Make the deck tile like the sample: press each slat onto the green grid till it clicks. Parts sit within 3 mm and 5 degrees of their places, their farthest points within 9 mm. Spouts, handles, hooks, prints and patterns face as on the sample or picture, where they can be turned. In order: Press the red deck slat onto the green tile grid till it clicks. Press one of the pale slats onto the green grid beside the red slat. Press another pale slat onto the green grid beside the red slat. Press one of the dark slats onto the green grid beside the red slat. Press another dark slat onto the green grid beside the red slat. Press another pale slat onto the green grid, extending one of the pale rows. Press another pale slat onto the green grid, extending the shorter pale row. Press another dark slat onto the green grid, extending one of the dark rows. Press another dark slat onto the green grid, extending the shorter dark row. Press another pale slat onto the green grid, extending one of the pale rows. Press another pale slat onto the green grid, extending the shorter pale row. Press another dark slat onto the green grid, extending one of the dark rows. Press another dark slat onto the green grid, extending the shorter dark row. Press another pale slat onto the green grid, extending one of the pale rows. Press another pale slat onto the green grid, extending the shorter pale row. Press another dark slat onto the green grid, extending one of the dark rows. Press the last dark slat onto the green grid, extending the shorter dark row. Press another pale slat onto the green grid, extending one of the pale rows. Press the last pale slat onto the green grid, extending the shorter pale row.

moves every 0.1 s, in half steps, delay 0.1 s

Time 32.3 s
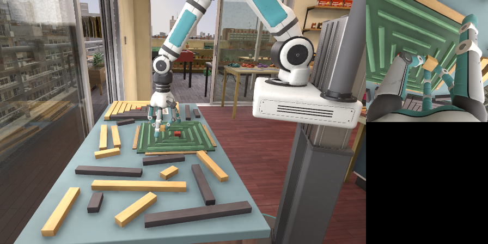C521 R482588470500600500410500543021t500482645i598468641m513517647r492513644l410471644e541442463

R555506569500488498500t501509495m493485491r500500501
R544514554502488498500t501507496m494488493r501496498
R531520537502492500500t501509495m493488493r502495497
R518526520500496500500t501508496m494489494r501497498
R508526510t501506497i501500499m495489494r498502501
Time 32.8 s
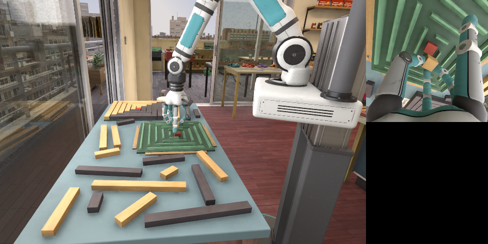C521 R495591486500600500405500532020t500481645i598468641m512517646r492511643l411471645e545441472

R502520502t501506497r498504502
R502512500t501506497m495490495r500501500
Rt500503499m496493497r499502501
R502500500l499500500
Ri505498496
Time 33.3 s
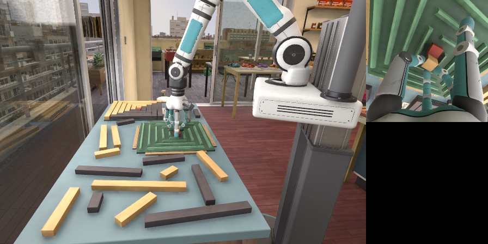C521 R495596487500600500405500532022t500480646i595469643m512517646r490513644l411471645e541444474

Rt500505498l499499500
hold
hold
R502500502500496500500t500503499i506498496m499495498l498500499
R503502505500492500500t500502499i508498495m499496498r499501501l496499497
